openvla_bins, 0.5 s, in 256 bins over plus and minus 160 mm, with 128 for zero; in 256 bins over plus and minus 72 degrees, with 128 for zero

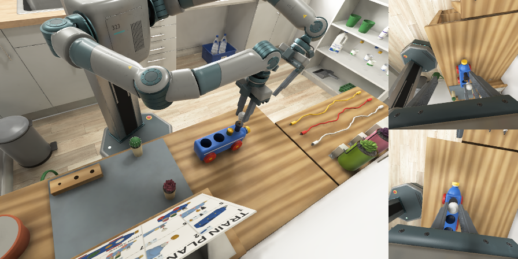R 193 -55 779, -7 63 77, 48 70 -53, 32. L 314 -190 841, -55 71 44, 48 70 -53, 99. Base. Camera 1506, 7 -63 -77

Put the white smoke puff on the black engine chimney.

128 134 135 128 128 128 45 128 128 128 128 128 128 198 128 128 128
